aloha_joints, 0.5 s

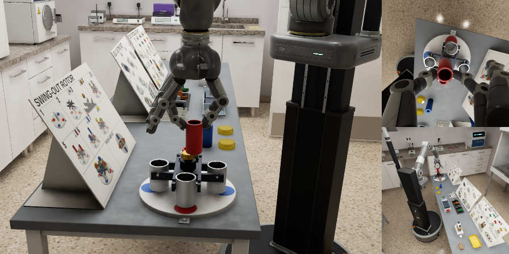R joints -1 45 7 84 -23 61 34, 687 54 207, -1 -1 -100, 75 -66 0, 31, tips 0 -29 175, 30 99 175, 0 25 177, -30 99 175. Torso joints 914. Base. Camera 1376 660 519, -70 -63 -34, -67 74 2
[-0.011, 0.782, 0.114, 1.465, -0.394, 1.066, 0.590, 0.20, 0.000, -0.029, 0.175, 0.030, 0.099, 0.175, 0.000, 0.025, 0.177, -0.030, 0.099, 0.175, 0.914, 0.000, 0.000, 0.000]

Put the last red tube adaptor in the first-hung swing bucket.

[-0.031, 0.920, 0.121, 1.288, -0.420, 1.098, 0.522, 0.11, 0.000, 0.000, 0.163, 0.030, 0.099, 0.175, 0.000, -0.020, 0.154, -0.030, 0.099, 0.175, 0.914, 0.000, 0.000, 0.000]
